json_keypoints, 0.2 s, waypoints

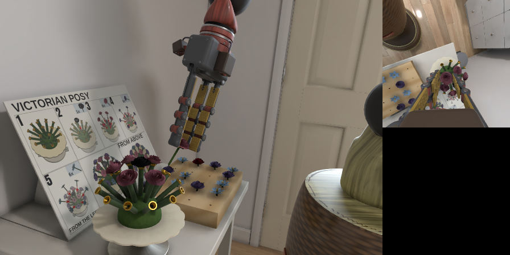R 443 105 233, 20 26 -94, 47 82 33, 35. Base. Camera 368 641 390, 11 -96 -25, -99 -14 7
{"arm": {"points": [417.9, 73.7, 346.0, 429.6, 82.6, 223.8, 455.4, 127.5, 241.8]}, "base": [0.0, 0.0, 0.000]}

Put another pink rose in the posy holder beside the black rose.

{"arm": {"points": [420.9, 73.8, 336.6, 433.0, 86.8, 215.2, 459.0, 127.1, 232.9]}, "base": [0.0, 0.2, 0.000]}
